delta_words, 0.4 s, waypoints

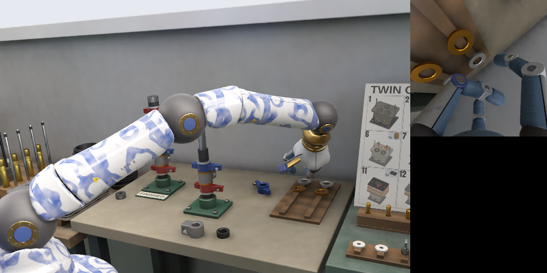R 235 443 1064, 0 79 61, 0 -61 79, 50, tips 0 29 102, 31 18 147, -31 18 147. Base. Camera 1268, -2 28 96, 100 9 0

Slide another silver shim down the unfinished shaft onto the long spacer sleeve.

R left 1 down 30 tipaway 0 close 1t500500500i500500500m500500500 B500500500
